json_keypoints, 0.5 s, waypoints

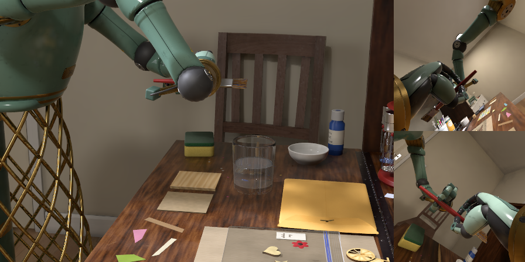R 425 -62 183, -7 77 -64, 6 64 76, 0, tips 15 29 90, 16 47 91, 5 38 53. L 374 -74 185, -5 -91 -42, 2 42 -91, 0, tips 15 -28 90, 16 -45 91, 6 -36 57. Camera 608 -1159 397, -17 95 -27, 98 18 0
{"right": {"points": [434.0, -153.8, 260.0, 424.6, -68.5, 175.6, 425.8, -55.4, 191.1], "thumb": [14.7, 29.2, 90.1], "index": [15.6, 46.6, 91.1], "middle": [5.2, 37.6, 53.1]}, "left": {"points": [379.9, 35.1, 235.4, 374.1, -69.7, 176.3, 373.6, -78.0, 194.5], "thumb": [15.0, -28.1, 90.0], "index": [15.7, -45.1, 91.4], "middle": [5.7, -36.3, 56.6]}}

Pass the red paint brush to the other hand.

{"right": {"points": [434.2, -153.9, 260.0, 424.5, -70.6, 173.1, 426.1, -53.4, 193.5], "thumb": [14.5, 24.1, 90.7], "index": [14.5, 51.5, 90.8], "middle": [5.2, 37.7, 53.0]}, "left": {"points": [379.9, 35.1, 235.4, 374.1, -69.6, 176.2, 373.6, -78.0, 194.4], "thumb": [15.7, -33.7, 87.8], "index": [16.7, -39.8, 88.7], "middle": [5.7, -36.4, 53.6]}}
